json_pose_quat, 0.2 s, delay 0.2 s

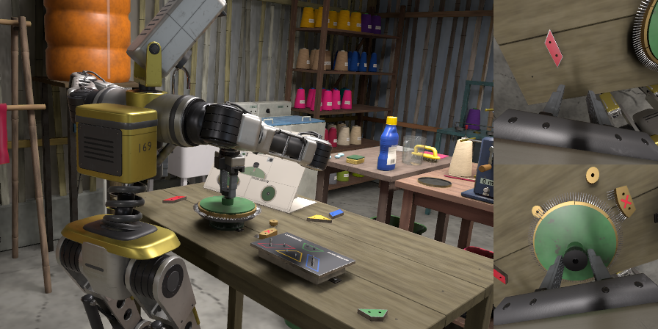R 336 -78 110, 0 0 -100, -50 -87 0, 45. L 340 180 132, 0 0 -100, -68 -73 0, 42. Base. Camera -916 -807 534, 86 46 -22, 48 -87 6
{"right": {"position": [0.336, -0.078, 0.110], "rotation": [0.000, -0.967, 0.257, 0.001], "gripper": 0.045}, "left": {"position": [0.340, 0.180, 0.132], "rotation": [0.001, -0.930, 0.366, 0.001], "gripper": 0.042}, "base": [0.000, 0.000, 0.000]}

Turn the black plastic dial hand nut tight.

{"right": {"rotation": [0.000, -0.989, -0.148, 0.001]}}
